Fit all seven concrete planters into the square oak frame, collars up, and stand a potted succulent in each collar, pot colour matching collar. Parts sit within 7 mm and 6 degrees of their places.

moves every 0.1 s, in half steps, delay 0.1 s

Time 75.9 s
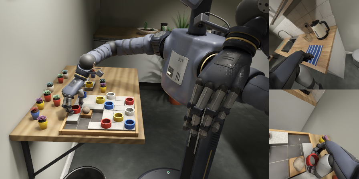C526 R438627455504600501437503422035t515520624i523569625m505571626r490543556l478542551e470580552 L537556339500600500568500573096t515512623i521394624m504394625r487393622l472396602e610558329

R500500500500500500500t501520496i499491498m500490497
R500502500t500499500i500501500m500500501
Rt500499500i500502500m500502500
Rt500498499i500503500m500503500
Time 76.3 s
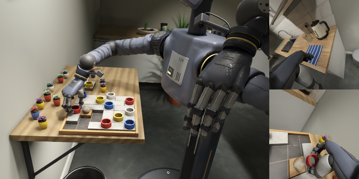C526 R438627455504600501437503422039t515517625i524571625m505572626r490543556l478542551e470581552 L537556339500600500568500573096t515512623i521394624m504394625r487393622l472396602e610558329

Rt500498499i500504500m500504499
Rt500493500i500508500m500508500r500498502l500499502
Rt500495500m500506500r500499504
Rt500498500m501504500r500498507l501498505
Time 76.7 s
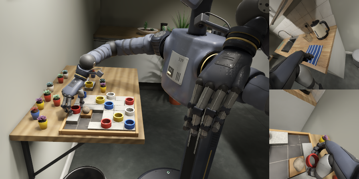C526 R438627455504600501437503422052t515512624i524578625m505579626r490542558l478541552e470580552 L537556340500600500568500573096t515512623i521394624m504394625r487393622l472396602e610558329

Rl501497504
Rm501500500r500500504l501498505
Rt500501500r500500502l500499504
Rr500500502
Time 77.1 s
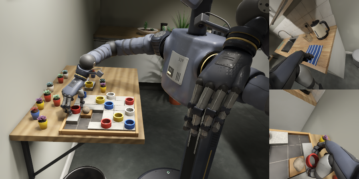C526 R438627455504600501437503422052t515513624i524580625m506580626r490541563l479539557e470580552 L537556339500600500568500573096t515512623i521394624m504394625r487393622l472396602e610558329

hold
Rr500500502
R500488504t500496500i500505500m500504499r500499501
R499468508
R496454526500498500500m500504500
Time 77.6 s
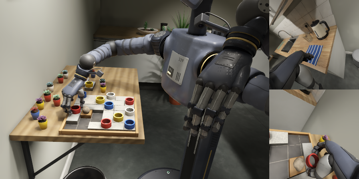C526 R438625456504600501437503422055t515512624i524582625m507582625r490540566l478539559e470579553 L537556339500600500568500573096t515512623i521394624m504394625r487393622l472396602e610558329

R495450555500492500500
R493458579500484502500
R492472595498476502500
R493488603500472500500
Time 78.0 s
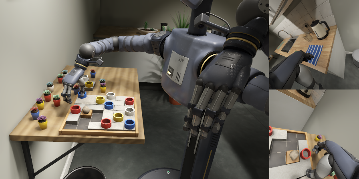C526 R437616466503600501442503419060t515510624i524584625m507585625r490540566l478539559e475574561 L537556339500600500568500573096t515512623i521394624m504394625r487393622l472396602e610558329

R491496605500470500500
R489500603500470500500
R489500603500470500500
R491500603500470502500
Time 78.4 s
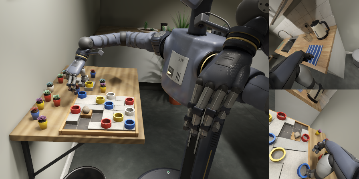C526 R434615492502600501464502407060t515509624i524584625m507585625r490540566l478539559e490567577 L537556340500600500568500573096t515512623i521394624m504394625r487393622l472396602e610558329

R491500603498470502500
R491500605500468500500
R491500603500468500500
R491502603500470500500
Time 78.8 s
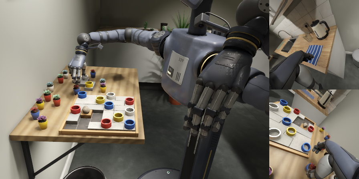C526 R432614515501600501486501401060t515509624i524584625m507585625r490540566l478539559e498563582 L537556340500600500568500573096t515512623i521394624m504394625r487393622l472396602e610558329

R491500603500470502500
R491500603500468502500
R491504603500468500500
R491512599500474500500
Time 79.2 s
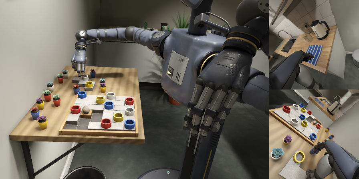C526 R430614538500600500509500400060t515509624i524584625m507585625r490540566l478539559e498563583 L537556340500600500568500573096t515512623i521394624m504394625r487393622l472396602e610558329

R490522589500480500500e483504491
R492528569502486500500
R496532541
R500528518
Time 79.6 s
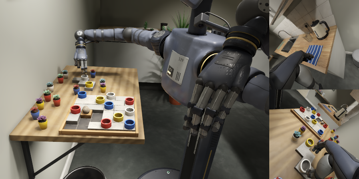C526 R428619555500600499522499402060t515509624i524584625m507585625r490540566l478539559e495565581 L537556340500600500568500573096t515512623i521394624m504394625r487393622l472396602e610558329

R501512506
hold
R500500500
hold
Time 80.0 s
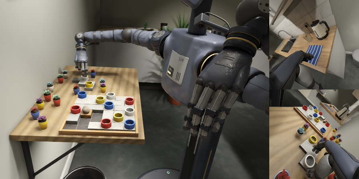C526 R428622557500600500522500402060t515509624i524584625m507585625r490540566l478539559e495565581 L537556340500600500568500573096t515512623i521394624m504394625r487393622l472396602e610558329

R500508500t500507500i500495500m500495500
R500524498
R500534498i500495500m500495500
R500530500t500504500i500495500m500495500
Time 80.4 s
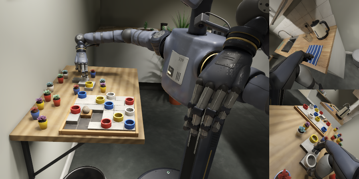C526 R428626557500600500522500402049t515516624i524580625m507580625r490540566l478539559e495566580 L537556340500600500568500573096t515512623i521394624m504394625r487393622l472396602e610558329

R500520500t500503500i500495500m500495500
R500508500t500503500i500495500m500495500
Rt500503500i500495500m500495500
Rt500503500i500495500m500495500
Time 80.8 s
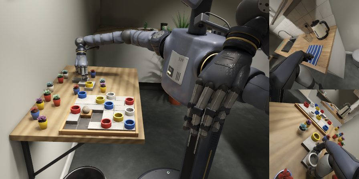C526 R428629556500600500522500403040t515519624i524573626m507574626r490540566l478539559e495567580 L537556339500600500568500573096t515512623i521394624m504394625r487393622l472396602e610558329

Rt500504501i500499500m500500499
Rt501513498i499494499m499493498r500500499l501500499
Rt503528492i498486497m499486495r500500497l501501497
Rt504539485i498479494m499479492
R500500500r500500497l501500497
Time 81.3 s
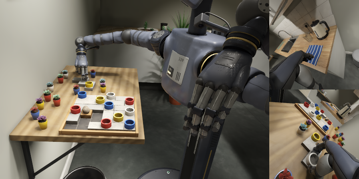C526 R428629557500600500522500402036t515522624i524573625m506573625r490540563l479540557e495567580 L537556340500600500568500573096t515512623i521394624m504394625r487393622l472396602e610558329

R500488500t504538485i497477493m500477492r500500497l500500498
R500466500l500500498
R502436496500502500500r500500497l500500498
R505410486498504500500
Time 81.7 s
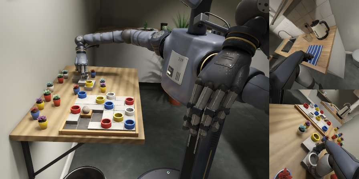C526 R427623557500600501522501402035t515522624i524572625m506573626r490540560l479540554e496565581 L537556340500600500568500573096t515512623i521394624m504394625r487393622l472396602e610558329

R511406467498512500500r500501497l500501498
R519426440498526500500
R525456419498534500500
R528480411498536500500r499501499l500501498
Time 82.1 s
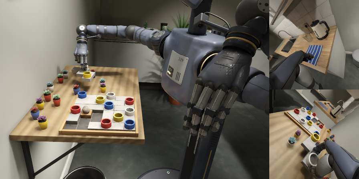C526 R431608545500600501505501400035t515522624i524572625m506573626r491541558l479540552e503559585 L537556340500600500568500573096t515512623i521394624m504394625r487393622l472396602e610558329

R528492409496538500500
R528496407496538500500
R530498407496538500500r500501499
R530498407496538500500
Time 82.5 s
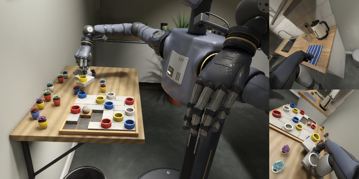C526 R438607525500600500477500403035t515522624i524572625m506573626r490542557l478541551e509556587 L537556340500600500568500573096t515512623i521394624m504394625r487393622l472396602e610558329

R528498407496538500500
R528496407496538500500
R528494407496538502500
R530496407496538502500
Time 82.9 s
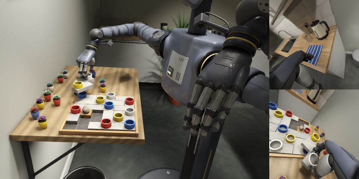C526 R444607505499600500450499413035t515522624i524572625m506573626r490542556l478541551e507557587 L537556340500600500568500573096t515512623i521394624m504394625r487393622l472396602e610558329

R530498407496538500500
R528498407498538500500e433540468
R526496409498538502500e421542453
R526494409498538502500e410546434
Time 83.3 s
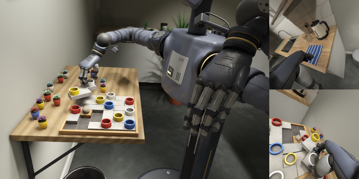C526 R451607485498600499428498430035t515522624i524572625m506573626r490542556l478541551e493565579 L537556340500600500568500573096t515512623i521394624m504394625r487393622l472396602e610558329

R528496407496540500500e402552414
R528496407496540502500e400552392
R528494407498538504500e402544374
R530496407498538502500
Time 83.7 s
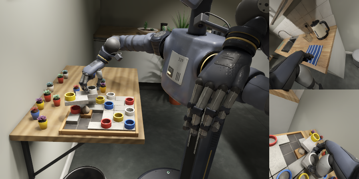C526 R457607464497600499411497454035t515522624i524572625m506573626r490542556l478541551e471576555 L537556340500600500568500573096t515512623i521394624m504394625r487393622l472396602e610558329

R528502409498534502500
R528514413500526502500e452518366
R524524432500516502500e471504400
R515532461e490506451
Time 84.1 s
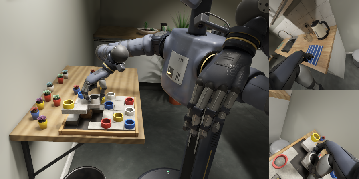C526 R463611446496600499404496473035t515522624i524572625m506573626r490542556l478541551e461581527 L537556339500600500568500573096t515512623i521394624m504394625r487393622l472396602e610558329

R507528485e500510482
R502512498e502506498
R500498500
hold
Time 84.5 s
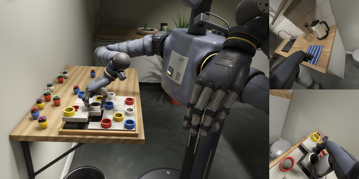C526 R463615444496600499404496474035t515522624i524572625m506573626r490542556l478541551e461582525 L537556340500600500568500573096t515512623i521394624m504394625r487393622l472396602e610558329

hold
hold
hold
hold
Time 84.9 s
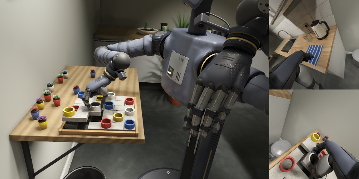C526 R463615444497600499404496473035t515522624i524572625m506573626r490542556l478541551e461582525 L537556339500600500568500573096t515512623i521394624m504394625r487393622l472396602e610558329

hold
hold
R502500498500502502500
R502508498500504502500
R502514498
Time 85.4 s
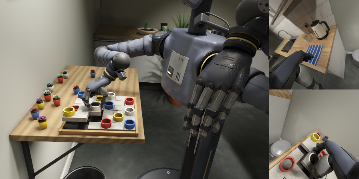C526 R464615444496600500403496474035t515522624i524572625m506573626r490542556l478541551e461583524 L537556339500600500568500573096t515512623i521394624m504394625r487393622l472396602e610558329

R502518498
R502518500
R502512502
R500504502
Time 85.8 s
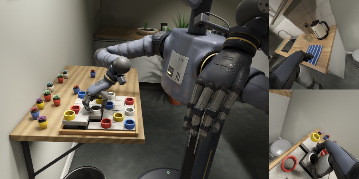C526 R464620443496600500403496475035t515522624i524572625m506573626r490542556l478541551e461585525 L537556339500600500568500573096t515512623i521394624m504394625r487393622l472396602e610558329

hold
hold
hold
R500498500
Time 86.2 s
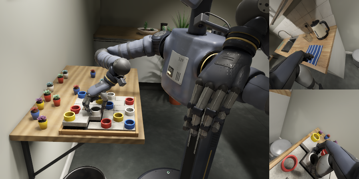C526 R464621443496600500403496475035t515522624i524572625m506573626r490542556l478541551e462586525 L537556339500600500568500573096t515512623i521394624m504394625r487393622l472396602e610558329

R500500498502500500500
R500502498
R500504500
R502508500
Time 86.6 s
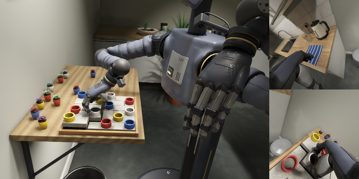C526 R463621443497600501403497475035t515522624i524572625m506573626r490542556l478541551e462586524 L537556339500600500568500573096t515512623i521394624m504394625r487393622l472396602e610558329

R502508500
R502506500498498502500
R500506500
R500508502
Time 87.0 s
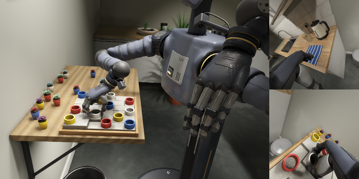C526 R464624443497600500403497474035t515522624i524572625m506573626r490542556l478541551e462587525 L537556339500600500568500573096t515512623i521394624m504394625r487393622l472396602e610558329

R500508502e500498502
R500508500e500500500
R500504500
hold
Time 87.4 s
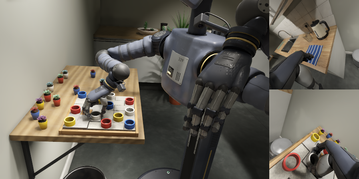C526 R464627443497600500403497474035t515522624i524572625m506573626r490542556l478541551e463588526 L537556339500600500568500573096t515512623i521394624m504394625r487393622l472396602e610558329

R500498500
hold
hold
R502500502500500500500t503528491i498484496m500484494r500501500
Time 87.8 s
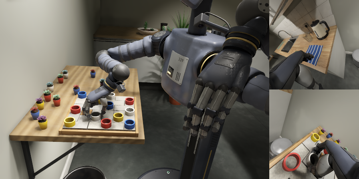C526 R463627443497600500403497474035t515522624i524572625m506573626r490542556l478541551e463588526 L537556339500600500568500573096t515512623i521394624m504394625r487393622l472396602e610558329

Rt501509498i499495499m500495499r500501500
Rt500499500i500501500m500501500r500499500
R500500500t500498500i500502500m500502500r500499500
Rt500497500i500503500m500503500
Rt500496500i500504500m500504500
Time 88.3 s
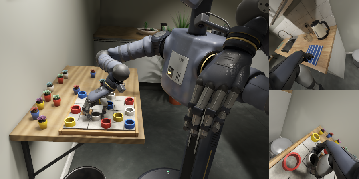C526 R463627443497600500403497474040t514519624i524574626m506575626r490542556l478541551e463588526 L537556340500600500568500573096t515512623i521394624m504394625r487393622l472396602e610558329

Rt500492500i500507500m500507500r500498503l501498502
Rt500495500i500504500m500504499r500499506l500498505
Rm500501499
R502502500t501501500r500500503
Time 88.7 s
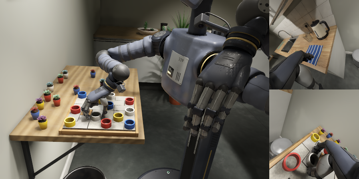C526 R463627443497600500403497474052t514513624i524580626m506581626r490540560l478539554e463588526 L537556339500600500568500573096t515512623i521394624m504394625r487393622l472396602e610558329

Rr500500502l500501503
Rr500500502
Rr500500502l500500503
Rr500500502
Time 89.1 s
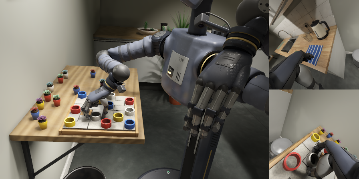C526 R464627443497600500403497474051t515514624i524580626m506580625r490540563l478540558e463588526 L537556339500600500568500573096t515512623i521394624m504394625r487393622l472396602e610558329

R498488502t500498500i500501500m500501500r500500502l501500501 L509500505
R498466500l501500501 L521500512
R488452497500496500500e496490496 L532498517500498500500e519502508
R469456493500488500500e491464509 L538498521500496498500e529496513
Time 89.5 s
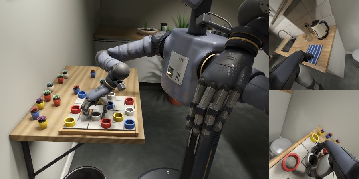C526 R463623443497600500404497474053t515513624i524581626m506581625r490540566l479540559e462587525 L540556341499600500568501573096t515512623i521394624m504394625r487393622l472396602e612559330

R455462492500484500500e493468511 L542500522500494498500e538492519
R437472490500478498500e496466526 L545500526500494500500e544494522
R416490485500470498500e501470532 L549498528500494500500e549496528
R402498483500466498500e502478528 L545498526e549494530
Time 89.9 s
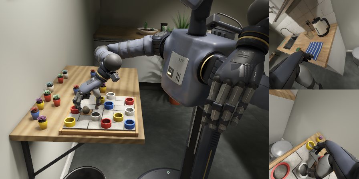C526 R454616441498600500407498463054t515512624i524581626m506581625r490540566l479539560e461581529 L548556346500600500565500576096t515512623i521394624m504394625r487393622l472396602e619558333

R398500481500464498500e501488514 L536500521502498500500e541496528
R396500479498462500500e498488502 L521500510502498500500e526500520
R398502479498462500500 Le511500507
R402502479500466500500 L500500500
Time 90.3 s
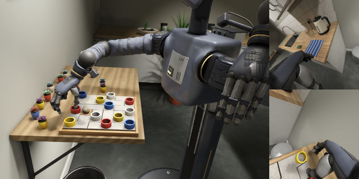C526 R429616436499600500423500436054t515512624i524581626m506581625r490540566l479539560e460576531 L556556350500600500563500577096t515512623i521394624m504394625r487393622l472396602e628557339

R406504480500468500500
R427512486498476500500
R453522492498488500500
R478522496
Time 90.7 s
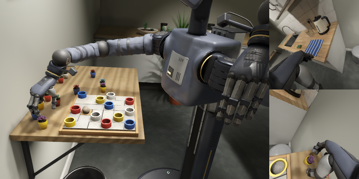C526 R412617432500600500438500422054t515512624i524581626m506581625r490540566l479539560e459576524 L556556350500600500563500577096t515512623i521394624m504394625r487393622l472396602e628557339

R492510499
hold
hold
R500516498t500505500i500495500m500495500
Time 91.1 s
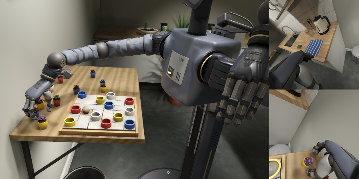C526 R410619432500600500438500422054t515512624i524581626m506581625r490540566l479539560e459577523 L556556350500600500563500577096t515512623i521394624m504394625r487393622l472396602e628557339

R500532498
R500540500t500505500i500495500m500495500
R500536500t500504500i500494500m500495500
R502528500t500504500i500494500m500495500
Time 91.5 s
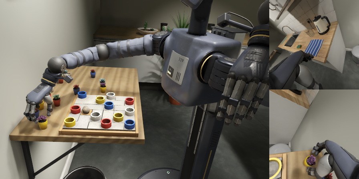C526 R410625431500600500438500422044t515517624i524576626m506576625r490540566l479539560e459579523 L556556350500600500563500577096t515512623i521394624m504394625r487393622l472396602e628557339

R502518500t500504500i500494500m500495500
R500508500t500504500i500494500m500495500
Rt500504500i500494500m500495500
Rt500504500i500494500m500495500
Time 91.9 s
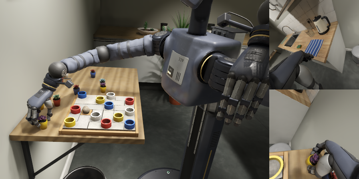C526 R410629431500600500438500422032t515521624i524568626m506569625r490540566l479539560e460581523 L556556350500600500563500577096t515512623i521394624m504394625r487393622l472396602e628557339

Rt500499500i499499500m500498500
Rt500505499i499497499m500499499l500500499
Rt500508499i499497499m500499499r500500497l500500497
R500496500
